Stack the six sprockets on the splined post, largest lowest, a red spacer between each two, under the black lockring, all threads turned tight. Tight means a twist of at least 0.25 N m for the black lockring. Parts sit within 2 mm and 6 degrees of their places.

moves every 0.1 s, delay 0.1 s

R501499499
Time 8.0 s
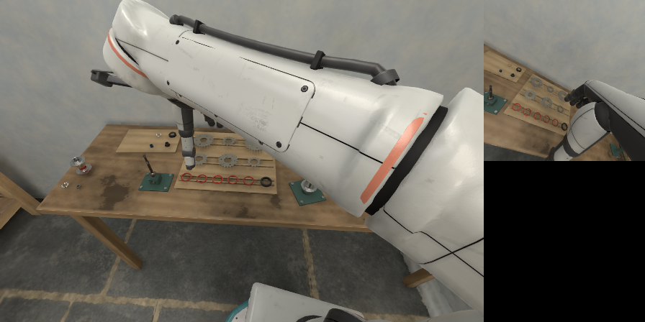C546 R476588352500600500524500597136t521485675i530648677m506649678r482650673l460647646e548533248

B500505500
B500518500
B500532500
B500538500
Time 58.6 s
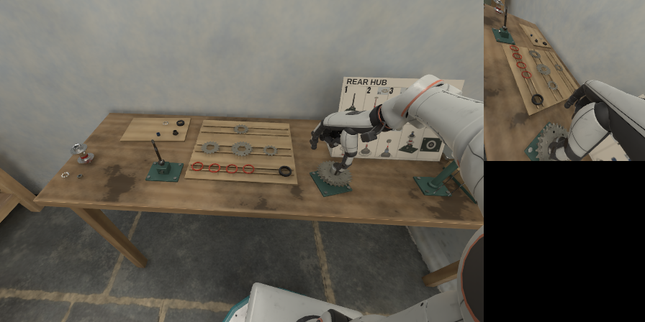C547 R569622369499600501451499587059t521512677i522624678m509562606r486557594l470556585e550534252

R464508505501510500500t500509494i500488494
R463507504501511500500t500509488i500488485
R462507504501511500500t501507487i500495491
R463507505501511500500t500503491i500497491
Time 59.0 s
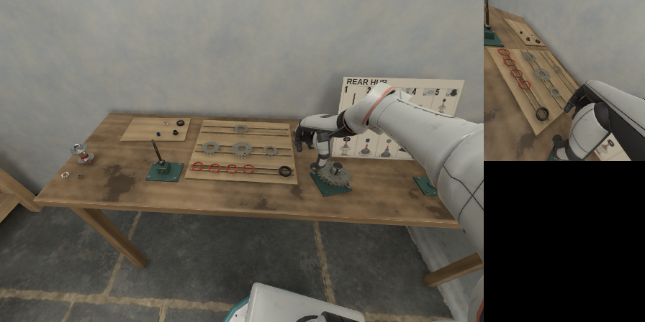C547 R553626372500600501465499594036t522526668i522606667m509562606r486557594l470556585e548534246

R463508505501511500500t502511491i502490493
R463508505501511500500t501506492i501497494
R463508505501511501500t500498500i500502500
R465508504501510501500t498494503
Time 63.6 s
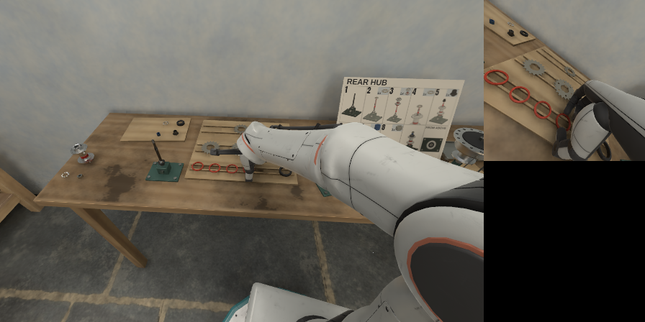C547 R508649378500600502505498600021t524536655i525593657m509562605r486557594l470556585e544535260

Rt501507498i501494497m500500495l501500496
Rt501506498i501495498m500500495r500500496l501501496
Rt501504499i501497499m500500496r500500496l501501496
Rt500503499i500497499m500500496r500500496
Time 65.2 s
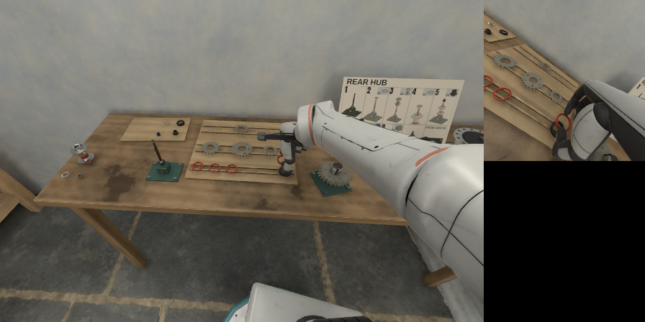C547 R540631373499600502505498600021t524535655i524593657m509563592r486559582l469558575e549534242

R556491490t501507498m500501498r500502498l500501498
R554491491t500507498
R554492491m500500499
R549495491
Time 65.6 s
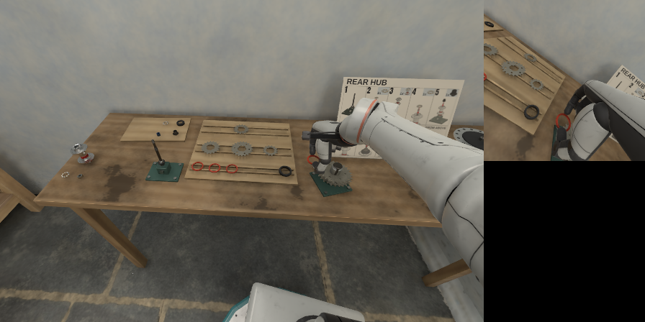C547 R564627369499600503505497600022t524536655i524593657m509564590r486561580l469560573e546535238

R542499493
R529504495
R516508497
R506509498
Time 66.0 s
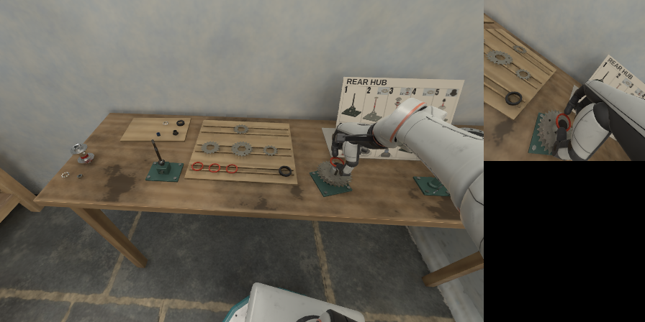C547 R580628367499600502505498600021t524536655i524593657m509564589r486561580l469560573e545535241

R501506499t501506498i501495498r499500499
Rt500504499i500497499r499500500
Rt500503499m500499502r500499502l501499502
Rm500499504r500499503
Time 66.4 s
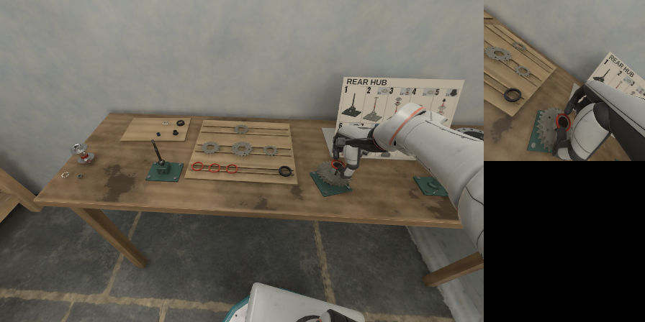C547 R581630367500600502505498600021t524536655i524593657m509564589r485561580l468560573e545534242

Rr500499503l501499503
Rm500500503r500499502l501499502
hold
hold
R500500500
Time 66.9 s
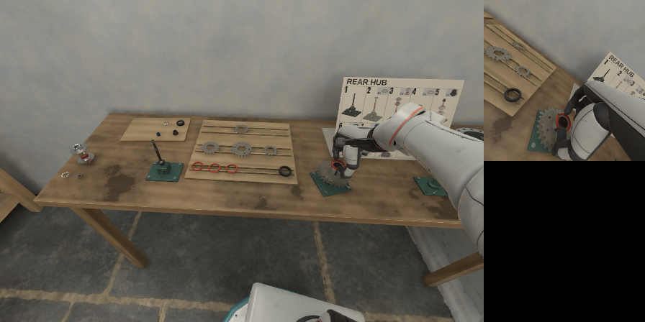C547 R581630367500600502505498600021t524536655i524593657m509563594r486559584l469558576e545535242

hold
R500500499
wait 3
R502500501
R503501502
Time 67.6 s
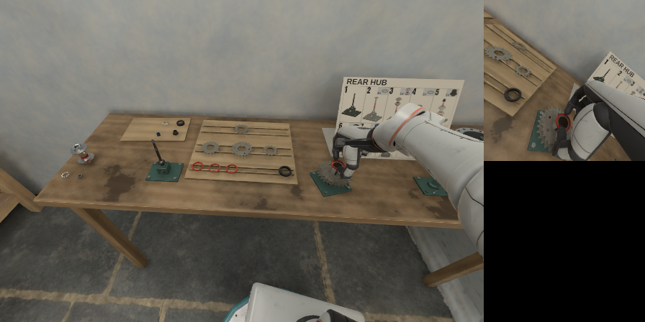C547 R581630367500600502505498600021t524536655i524593657m509563594r486559584l469558576e545535242

R503502502
R503503502
R502504501
R501505500
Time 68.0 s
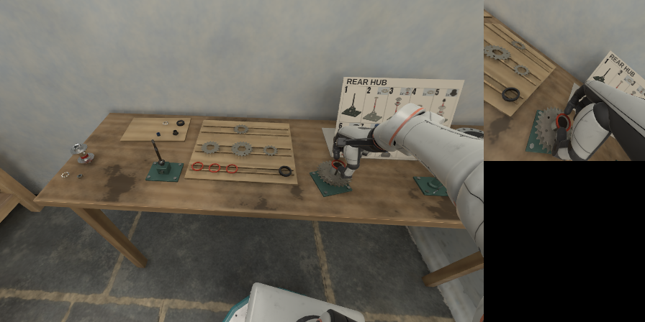C547 R582631368500600502505498600021t524536655i524593657m509563594r486559584l469558576e546534244

R500505499
R500505499
R500504499t501504499i501496499r500500501l501500501
R500504500
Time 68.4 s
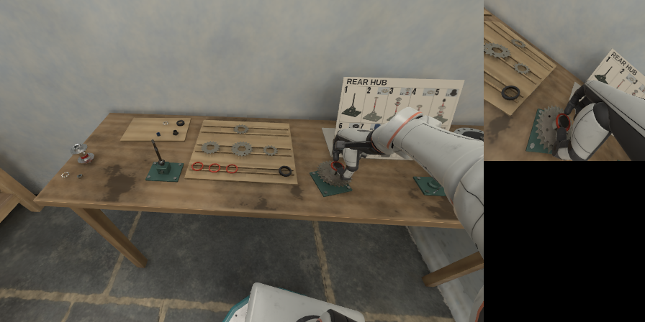C547 R582633368500600502505498600021t524536655i524593657m509563594r486559584l469558576e546534245

R500504500
R500505499
R500505499
R500505499
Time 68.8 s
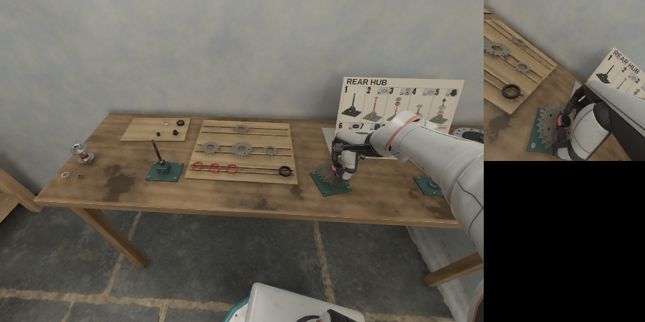C547 R582635368500600502505498600021t524536655i524593657m509563594r486559585l470558577e547534246

R500504500
R500505499
R500505499
R500504499
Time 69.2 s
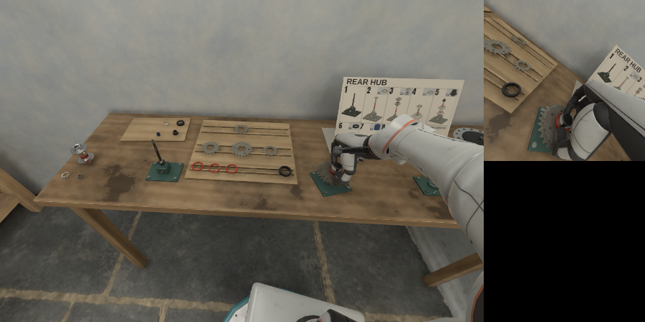C547 R582638368500600502505498600021t524536655i524593657m509563594r486559585l470558577e547534246

R500502500t500504499
hold
hold
R500499499
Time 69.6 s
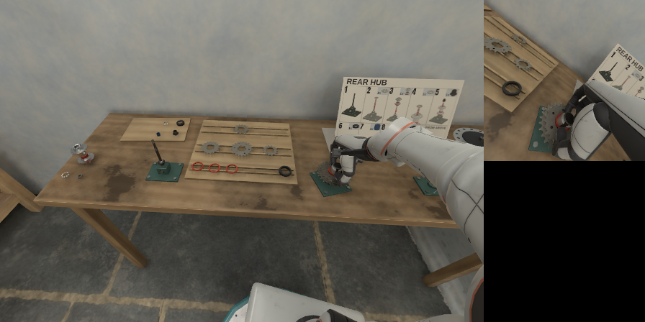C547 R582639368500600502505498600021t524536655i525593657m509563594r486559585l470558577e547534247

Rt500503499i500497498
Rt500501500i500499500
Rt500499500i500501500
Rt500498500
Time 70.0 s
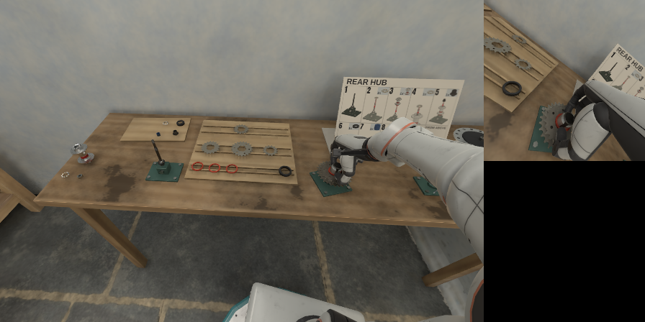C547 R582639368500600502505498600021t524536655i524593657m509563594r486559585l470558577e547534247

Rt500497500i500503500
Rt499496500i499507499m500499505r500500503l500499502
Rt500498500m500499507r500498506l501498504
Rt500500499m500499508r500498506l501498504
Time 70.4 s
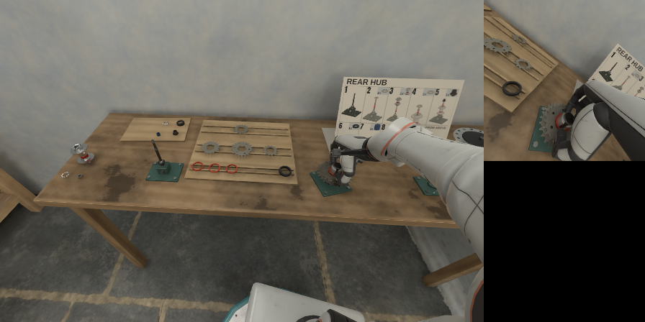C547 R582639368500600502505498600025t524533655i524597657m509562596r486559585l469557577e547534247

Rt500501500m500500505r500498504l501499504
R500494500t500501500m500500503r500500503
R500487500i500499500m500501503l500500502
R500479500r500500502l500500502
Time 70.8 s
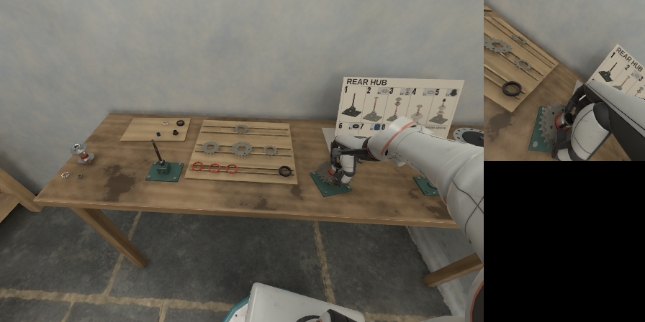C547 R582639368500600502505498600027t523533655i523601656m509561603r486557592l470555582e547534247

R501474499m500500501
R501472499
R500475499
R500481500
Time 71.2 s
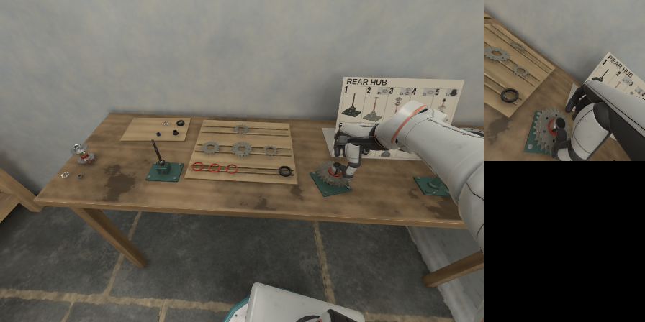C547 R582628368500600502505498600026t523533655i523600656m509562606r486557594l470555585e546534243

R500487500
hold
hold
hold
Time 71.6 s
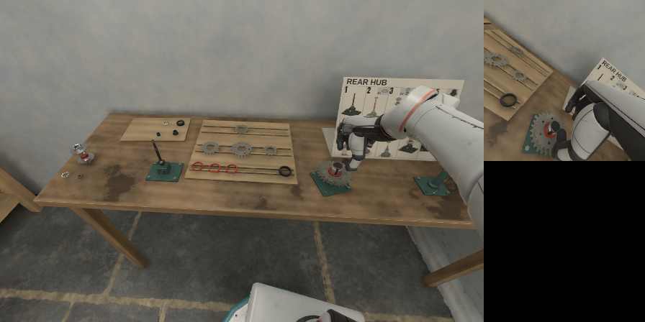C547 R582622368500600502505498600026t523533655i523600656m509562606r486557594l470555585e545535241

hold
R501499499
Rt500497505i500506507m500500505
R500499500t500485517i501521519m499502529
Rt502470521i506537520m498531558
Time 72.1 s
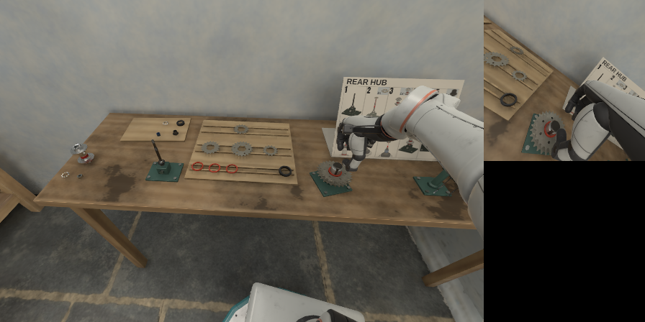C547 R582622368500600502505498600028t523532656i523602659m509562607r486557594l470555585e545535242

Rt500461514i509538511m500577562
Rt499468503i508520502m502572537
Rt497483498m502551510
Ri502503499m501521500
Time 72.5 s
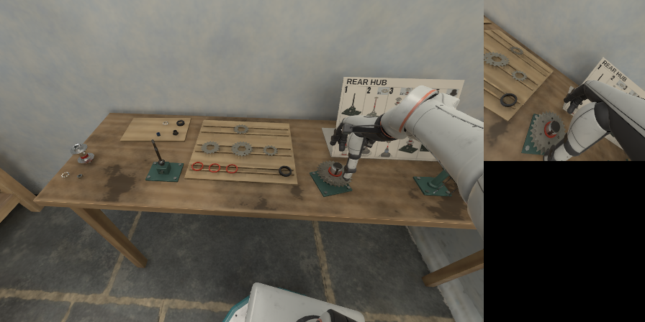C547 R582622368500600502505498600125t524491677i532645678m508628678r486557594l470555585e545535242

Rt499498499
hold
R498498500t500503501i500493501m500495500
R493495503t500509501i500486501m500489499
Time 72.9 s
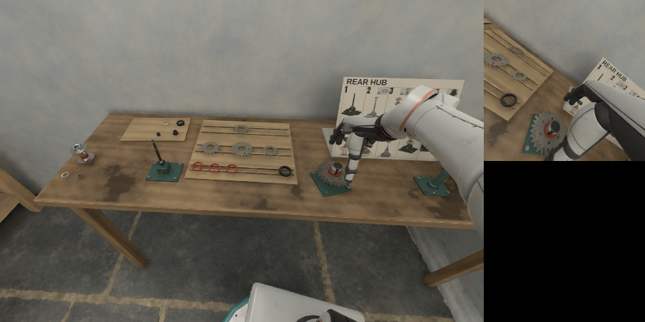C547 R582622368500600502505498600136t522485675i533648677m509649678r486557594l470555585e545535242

R485494507t500514502i500486501m500489500
R474497512t500513500i500488500m500488500
R464502517t500511500i500490500m500487500
R456506521t500510500i500496500m500489500
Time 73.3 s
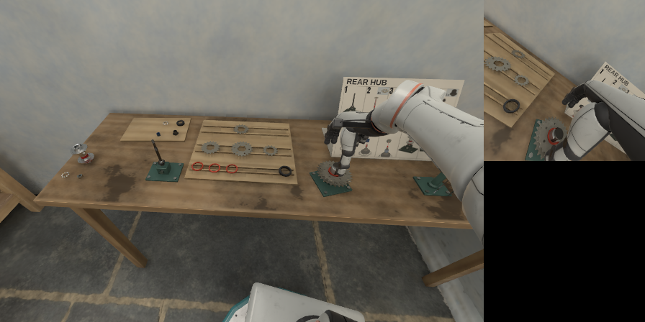C547 R575620371500600502505498600113t522499677i533631678m509636678r486557594l470555585e546535242

R452507523t500505500i500497500m500495500
R451507523t500504500m500497500
R451507522t500503500i500497500m500498500r500500499l500500499
R450508523t499500500i500499500m500499500r499500500l500501500
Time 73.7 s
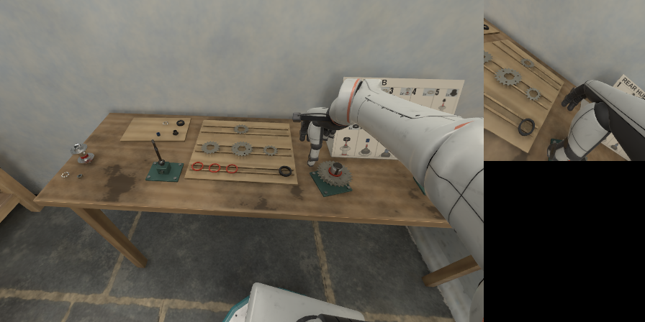C547 R555623380500600501506499600096t522508677i533625678m509625678r486557594l470555585e548534247

R451508523500500501500t500503500i500498500m500498500
R452507522t499500500i501500500m501500500l501500501
R452507522m500501500
R451507523t500499500i500501500m500501500r501500500
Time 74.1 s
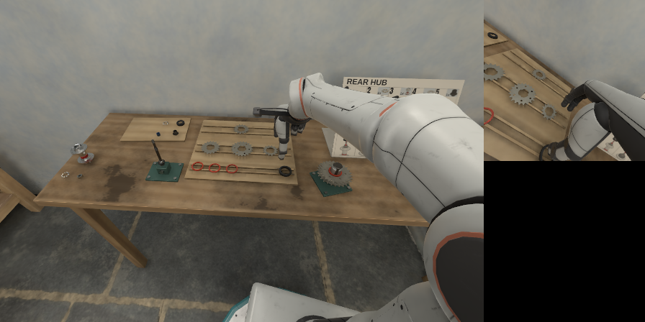C547 R534627390501600500506500600092t521510677i533623678m509623678r485557594l470556585e547535258

R453508522
R453509522
R457512520
R467515515
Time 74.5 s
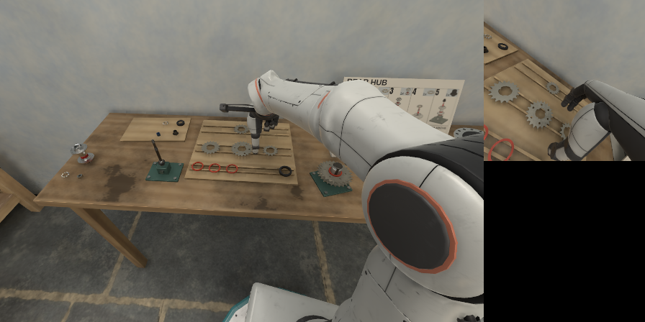C547 R512630400500600500506500600094t521509677i534624678m509624678r486557594l470555585e542537272

R478517510
R491515504
R499511500
R501505499
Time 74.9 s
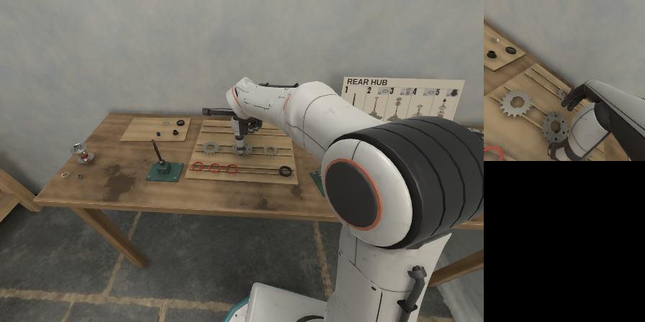C547 R501638405500600500506500600094t521509677i534624678m509624678r486557594l470555585e538540280

R501501499
hold
hold
R501499499
hold
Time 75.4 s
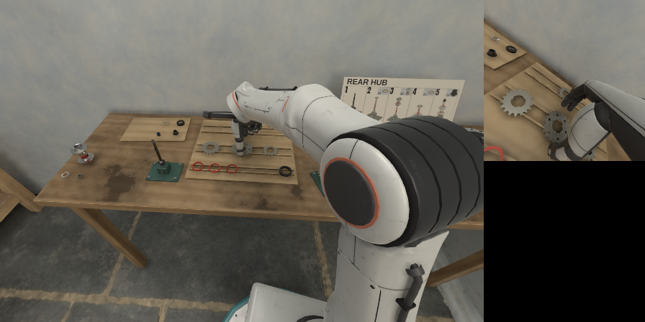C547 R501639405500600501506499600094t521509677i534624678m509624678r486557594l470555585e538541280

hold
R502499499
hold
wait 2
R501504499t500504500i500496500m500496500
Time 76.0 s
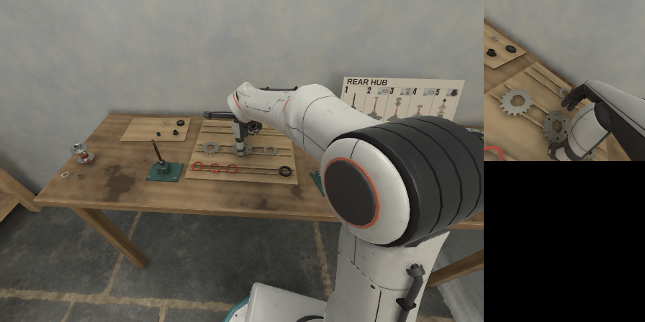C547 R501639405500600501506499600094t521509677i534624678m509624678r486557594l470555585e538540280

R502510498i500495500m500495500
R502511498t500504500m500495500
R502508499t500504500i500495500m500495500
R501504499i500495500m500495500
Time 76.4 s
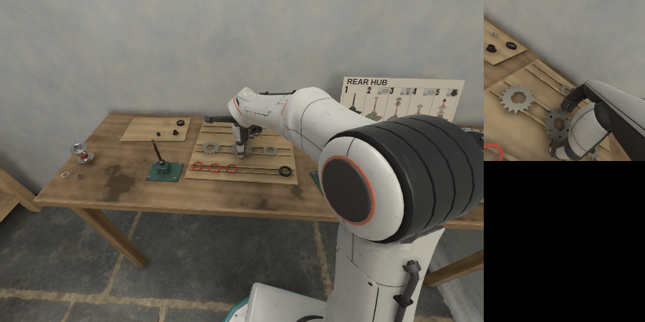C547 R502643405500600501505499600085t521513677i533620678m509619678r486557594l470555585e537541281

R501501499t500504500i500495500m500495500
Rt500504500i500495500m500495500
Rt500499500i501500500m500499500
Rt500505500i500498500m500498500r500500498l500500498
Rr499501497l500501497
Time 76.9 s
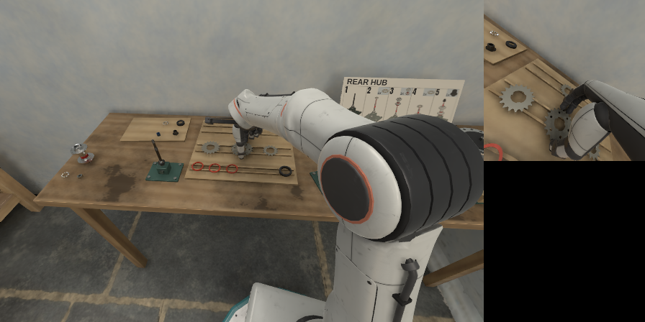C547 R502644405500600501506499600077t521516677i534614678m509614678r486557594l470555585e537541281

Rt500507500i499496500m500497500r500500496l500501497
Rm500496499r500501497l500501497
Rt500506499i500496499m500496499
R501500499t500507499i500496499m500495499r500501498
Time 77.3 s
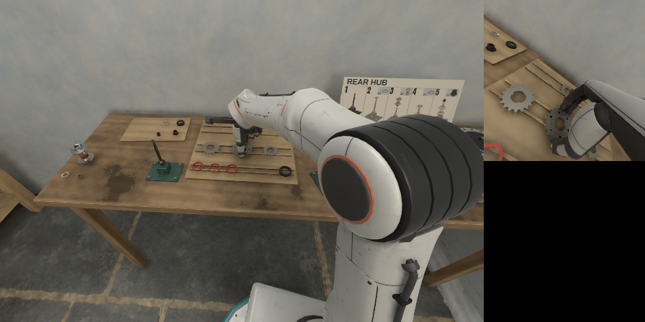C547 R502644405500600501506499600071t521520677i533612678m509612678r486558590l470557581e537541281

R501499499t501508499i500496499m500494499r500500498l501500499
Rt501508499i500496500m500493499r500500498l501500498
Rt500507499i500495500m500493499r499500498
R500499499t500508499r499501498l500500498
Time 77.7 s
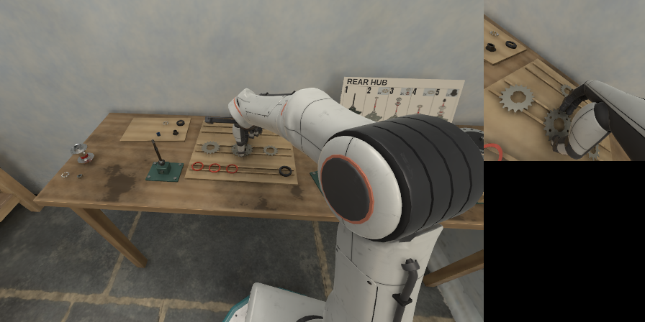C547 R502644405500600501506499600063t521525676i533607677m509610678r486558587l470557579e537541281

Rt501509500i500496500m500492499r500501498l500501498
Rt501510499r500501498
R501498499t501512499i499496500m500492498r500501498
hold
R501498499t501514498i499495499m500491497r500501498l501500499
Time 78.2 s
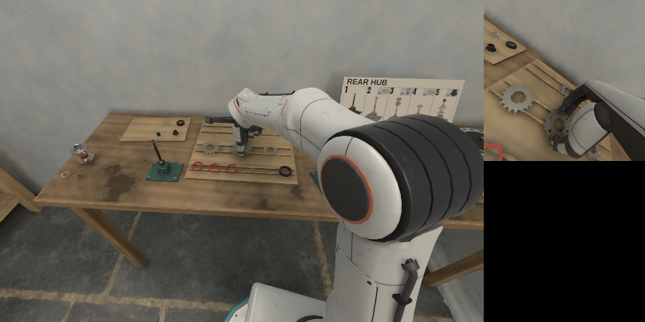C547 R502644405500600501506499600061t522525676i534605678m509609678r486559585l469558577e537541281

hold
Rt501516497i500494499m500490497r500501498l500501498
hold
Rt501518497i499493499m500489497r499501498l500501498
hold
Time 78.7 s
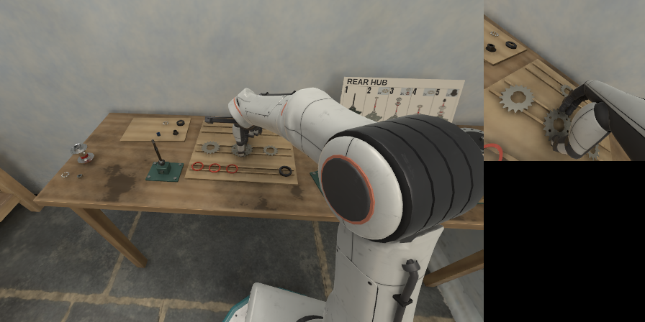C547 R502644405500600501506499600061t522525676i533605678m509609678r486560582l469559574e537541281

Rt501520497i499492499m500488497r500501498
hold
R501494499
R501487499
R504478497
R511472493
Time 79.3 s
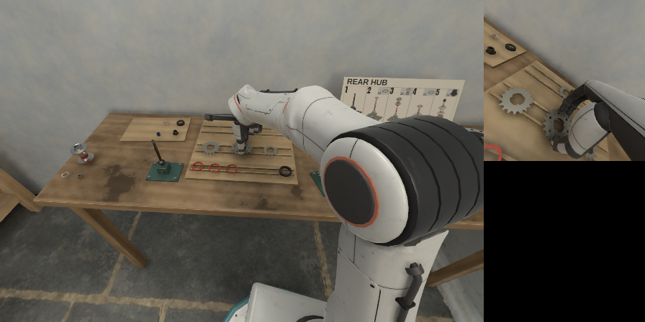C547 R502640405500600501506499600061t522525677i533605678m509609678r486561580l469559573e538541280

R522471488500501500500r499500499l500500499
R534477482
R542484479499501500500
R545488477499502500500
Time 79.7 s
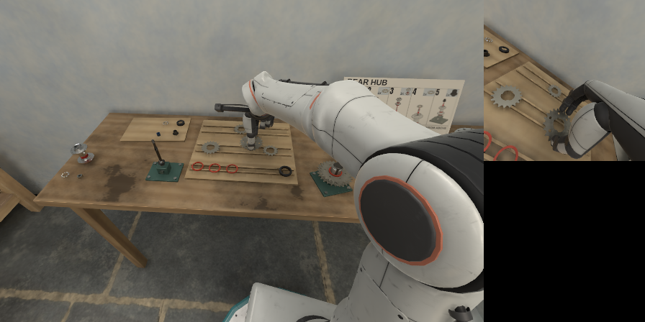C547 R513630400499600501507499600061t522525677i533605678m509609678r485561580l468559573e542537271

R546491476499503500500
R546492476
R546492476500502499500
R547492476500503499500
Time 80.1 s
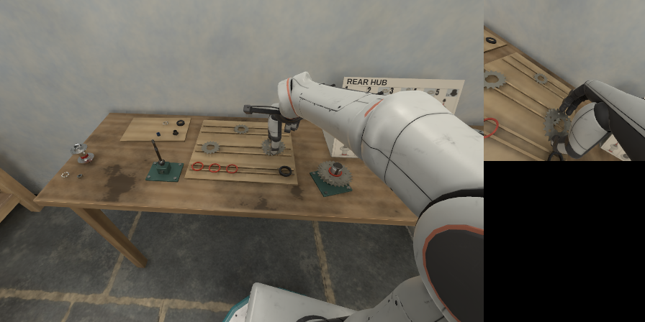C547 R533626390499600501510499600061t522525677i533605678m509609678r485561580l468559572e547535258

R547492476499503499500
R546493476499503499500
R546493476499503499500
R546492476
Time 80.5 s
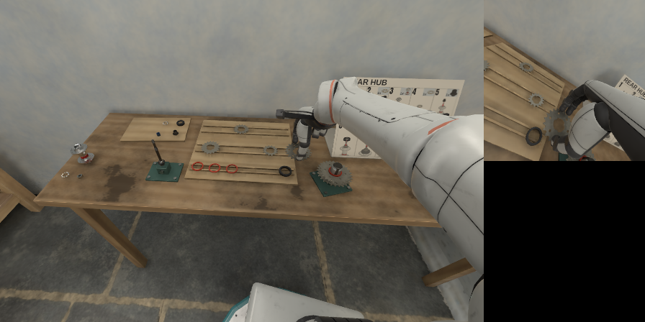C547 R553623380499600502514498599061t522525677i533605678m509609678r485561580l468559572e548534247

R546492477499502499500
R545494478
R541497480499502499500
R532501484
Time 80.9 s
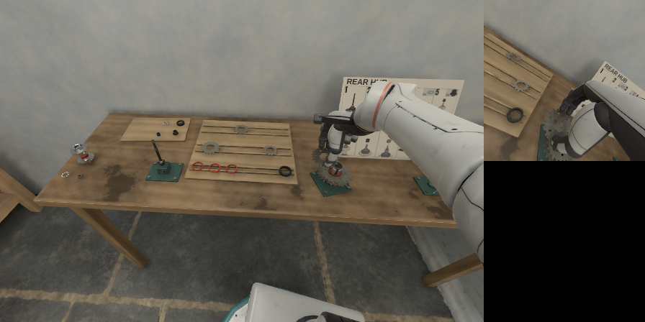C547 R573620370499600502517498599061t522525677i533605678m509609678r485561580l468559572e546535239

R521506489
R512509494
R505508497
R501504499
